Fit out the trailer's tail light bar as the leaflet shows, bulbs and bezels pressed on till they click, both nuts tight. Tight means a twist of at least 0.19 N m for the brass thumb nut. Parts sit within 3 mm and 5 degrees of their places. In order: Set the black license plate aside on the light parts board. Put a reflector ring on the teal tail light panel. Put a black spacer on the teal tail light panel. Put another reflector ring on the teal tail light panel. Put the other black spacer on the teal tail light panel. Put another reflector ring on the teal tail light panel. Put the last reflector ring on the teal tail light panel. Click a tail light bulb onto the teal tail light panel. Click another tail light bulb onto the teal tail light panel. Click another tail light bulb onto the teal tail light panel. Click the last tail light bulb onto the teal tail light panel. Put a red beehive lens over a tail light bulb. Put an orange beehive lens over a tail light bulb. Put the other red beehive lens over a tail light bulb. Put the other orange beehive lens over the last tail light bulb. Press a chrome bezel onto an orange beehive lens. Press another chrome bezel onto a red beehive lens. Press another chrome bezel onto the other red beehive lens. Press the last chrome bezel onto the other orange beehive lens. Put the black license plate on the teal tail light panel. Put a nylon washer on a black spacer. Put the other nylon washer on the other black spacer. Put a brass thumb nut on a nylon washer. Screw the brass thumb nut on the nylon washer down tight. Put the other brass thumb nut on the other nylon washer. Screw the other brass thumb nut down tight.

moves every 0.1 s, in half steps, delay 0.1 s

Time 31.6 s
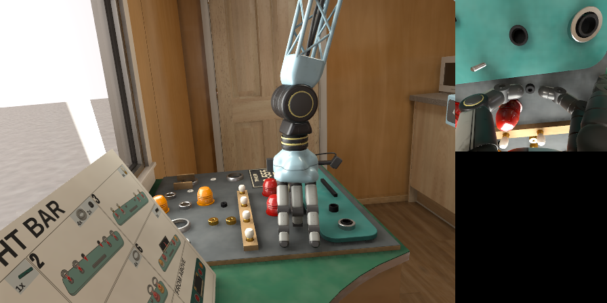C515 R535591425500600500484500401023t500476658i530624658m500522660r470623659e579414432

R500502500t500503500m500495500
Rt500503500m500495500
Rm500495500
Rt500503500m500495500
Rt500499500i500500499m500499500r500499501
Rt500501499i500497502m500498498r500494505
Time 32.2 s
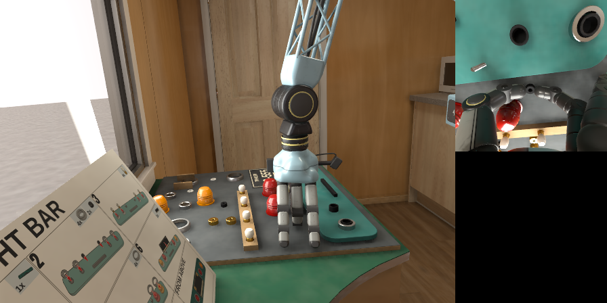C515 R535591425500600500484500401014t500479658i530624658m500516660r470625657e578414431

Ri500495504r500493506
Rt500502500i500497503m500497499r500492506
Ri500497502r500492506
R501500501i500497502r500492506
R501496501r500492505
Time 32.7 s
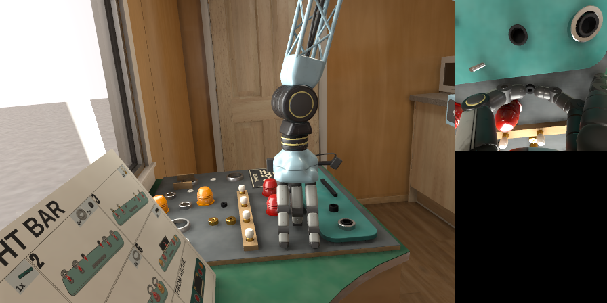C515 R535591425500600499484499401013t500479657i530619662m500515660r470617663e578414432

R501486501t500503499i500493505m500497499r500492505
R501472501501506499500
R503458503501514499500i500494504r500496503
R514448514501528499500
R526444530500542500500i500496502
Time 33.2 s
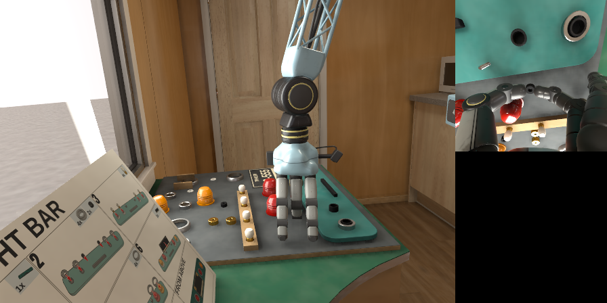C515 R535584425500600500477500403013t500479658i530611668m500515660r470609669e585408432

R544454549500552500500
R554468562500556500500e547466505
R551484559499542499500
R543496547500526497500
R523508530
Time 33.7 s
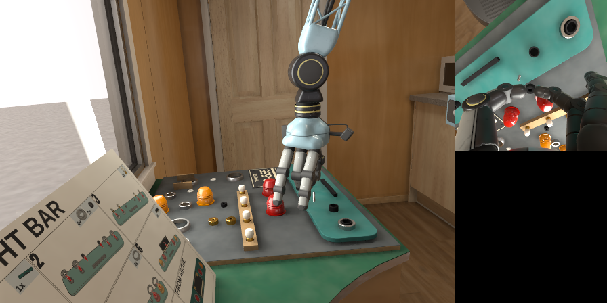C515 R546575437499600499441499419013t500479658i530607669m500515660r470608670e595401434

R508514511
hold
R500504500
hold
hold
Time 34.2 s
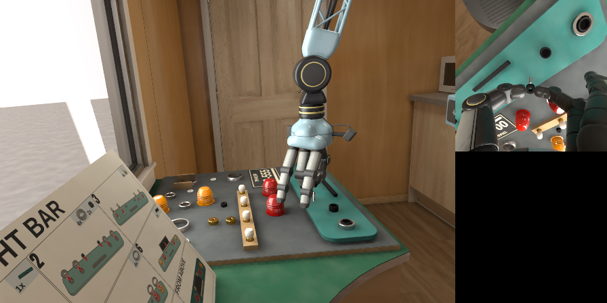C515 R549577441500600500437500422013t500479658i530607669m500515660r470608670e594401436

R500500500
hold
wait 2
R501506499
R501510499
R501516499
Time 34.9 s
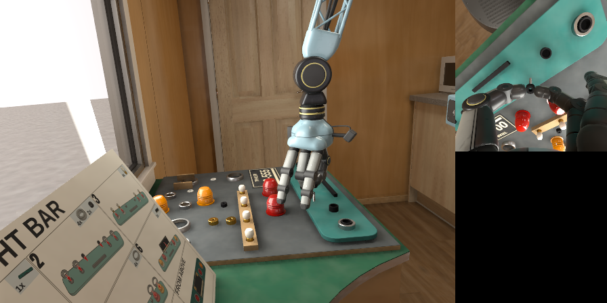C515 R549578441500600500437500422013t500479658i530607669m500515660r470608670e593402436

R500522500
R500528500
R500532500
R500526500
R501520501
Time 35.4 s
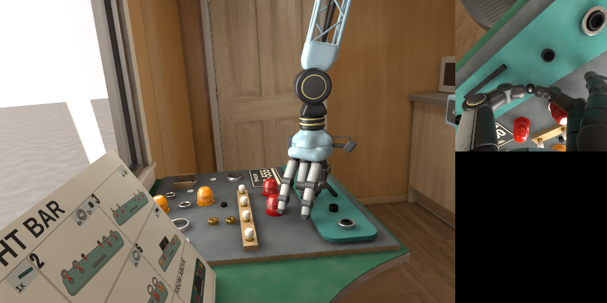C515 R549585441501600500437500422013t500479658i530607669m500515660r470608670e587407437

R501512501
R500508500
R500504500
hold
hold
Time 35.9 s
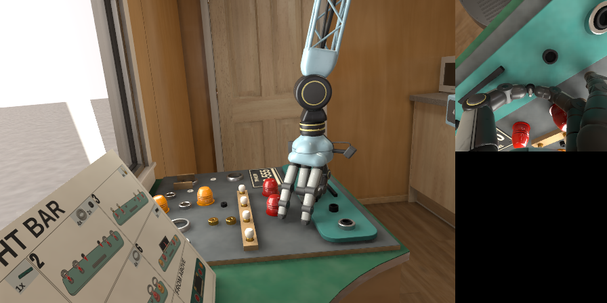C515 R549587441500600500437500422013t500479658i530607669m500515660r470608670e586408437

hold
Rt500501499m500498499
Rt500501500m500499500
Rt500499500m500501500
hold
Rt500498500m500501500
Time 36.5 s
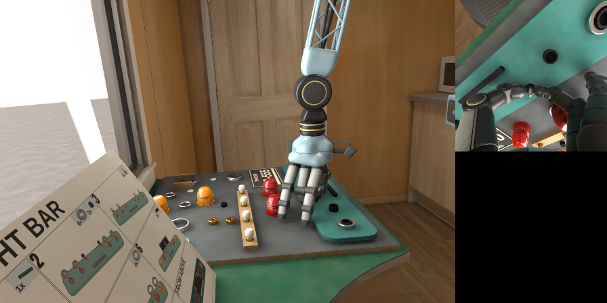C515 R549587441500600500437500422014t500479658i530607669m500516660r470608670e586408437

Rt500498500m500501500
Rt500494500i500501499m500506500r500501499
Rt500495500i500509494m500507500r500509494
Rt500497500i500511492r500513491
Ri500513491r500512491
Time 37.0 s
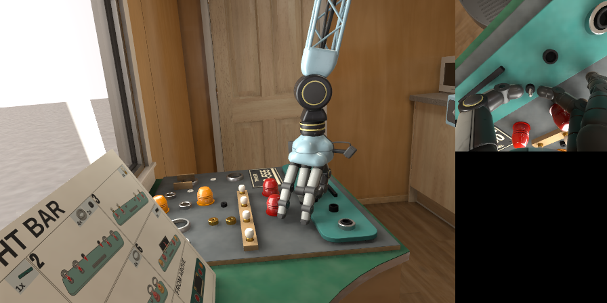C515 R549587441500600500437500422025t500474658i530612667m500522660r470612667e586408437

Rt500501500r500508493
Ri500506496r500505496
Ri500503497r500504497
hold
R500494500
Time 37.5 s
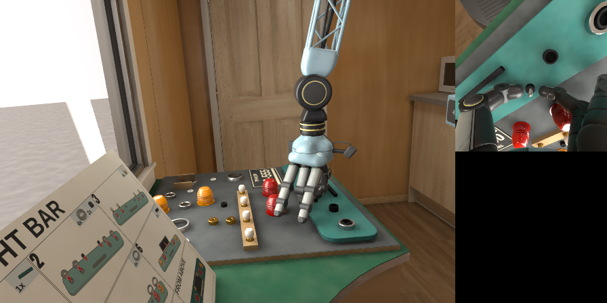C515 R549587441500600500437500422026t500474658i530623658m500524660r470625657e586408437

R500486500
R497470500
R493454498500498500500i500501500
R469454494500492500500t500496500m500503500
R435468487500486500500t500493500m500507500
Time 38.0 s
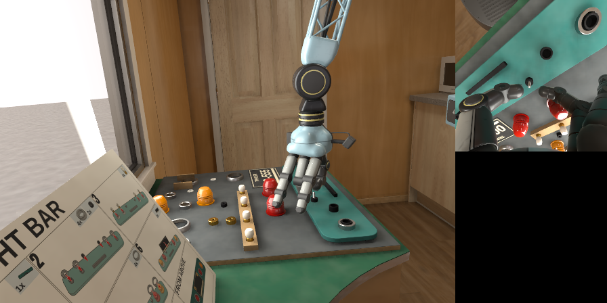C515 R548580441500600500438500421026t500474658i530625656m500524660r470625657e591404436

R404484481500482500500t500491500m500509499
R391492480500478500500m500507500
R390496478500478500500e456534489
R389500479500478500500
R387500478500478500500
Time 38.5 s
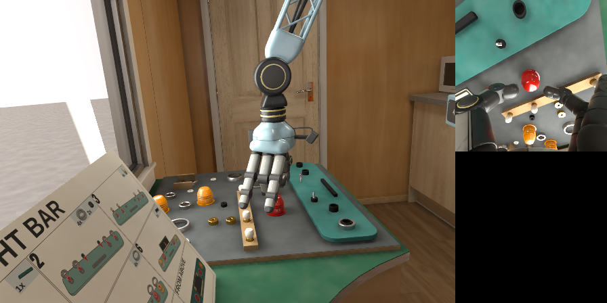C515 R519576435501600500455500411044t500465658i530625657m500533660r470625657e583410434

R387500478500478503500
R390498478500478503500
R390500478500476503500
R389500479499478501500
R389500479499478501500
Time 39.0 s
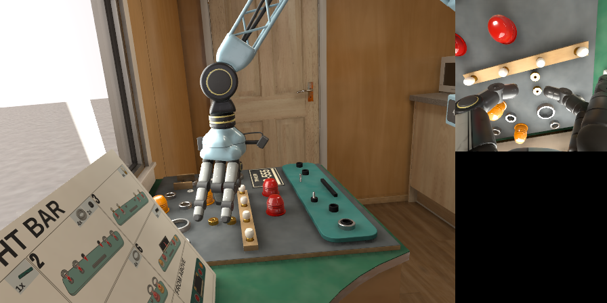C515 R492576430501600500473500404045t500465658i530625657m500533660r470625657e572421434

R387500478500478503500
R387500478500478503500
R389500479500478503500
R390500481500478503500e452582488
R400500480500480503500
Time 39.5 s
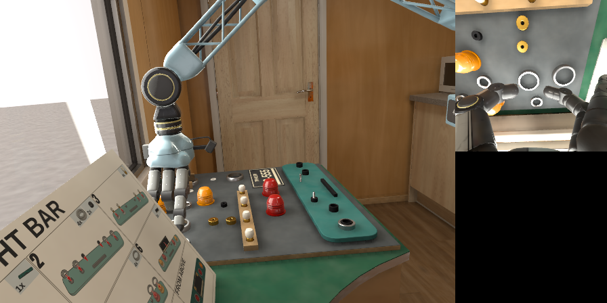C515 R463576424501600500493500400045t500465658i530625657m500533660r470625657e559440434

R418500481500488503500
R446504490500494503500
R475510497
R493512498
R500506500
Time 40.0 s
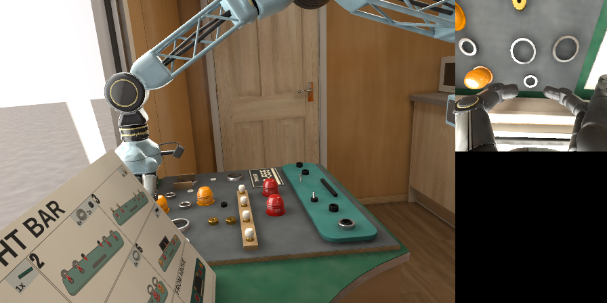C515 R447578421500600500502500400045t500465658i530625657m500533660r470625657e550457432

R501502501
hold
hold
hold
R494510500500492511500
R490524501498484521500
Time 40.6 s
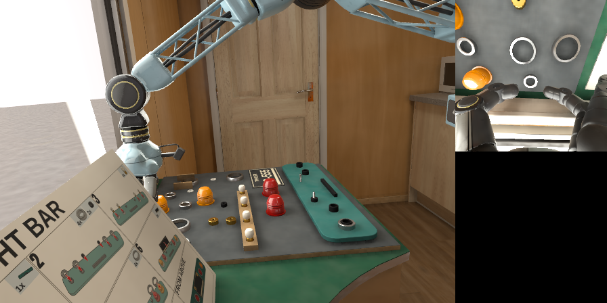C515 R447579421500600500502500400045t500465658i530625657m500533660r470625657e550457432

R493536501498484521500
R496544501497490514500
R497546497
R499538499
R500522500
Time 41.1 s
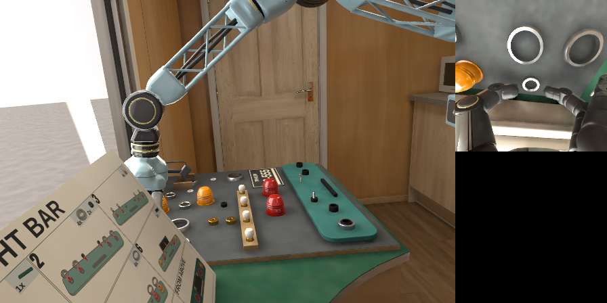C515 R445588421487599498512499401045t500465658i530625657m500533660r470625657e551456434

R501512501
hold
R500502500
Rt500498501m500499499
Rt500500501i500498501m500495498r500499501
Rt500503500i500494505m500492497r500494505
